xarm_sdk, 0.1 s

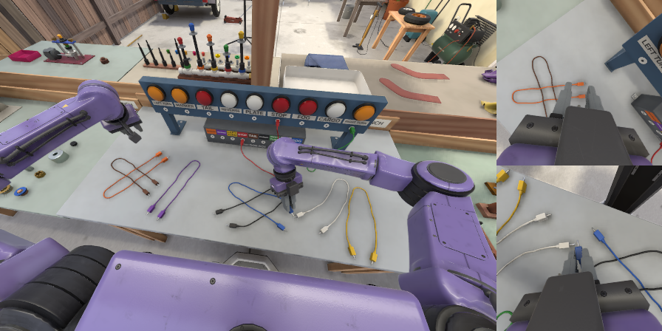R 345 -109 60, -43 -27 -86, -53 85 0, 12. L 516 485 192, 39 32 -87, 64 -77 0, 30. Base. Head 7 56. Camera 121 9 624, 55 7 -83, 12 -99 0
right.set_servo_cartesian([345.3, -108.9, 60.1, -180.0, -30.6, -148.3])
right.set_gripper_position(111)
left.set_servo_cartesian([515.9, 484.8, 191.5, 179.8, -30.0, 39.8])
left.set_gripper_position(270)
base.move(0.0, 0.0, 0.0)
head.move(7.1, 56.1)

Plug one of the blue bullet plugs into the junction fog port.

right.set_servo_cartesian([355.5, -113.0, 75.9, -179.9, -30.6, -161.8])
right.set_gripper_position(3)
left.set_servo_cartesian([515.9, 484.7, 191.6, 179.8, -30.0, 39.8])
base.move(0.2, 0.0, 0.0)
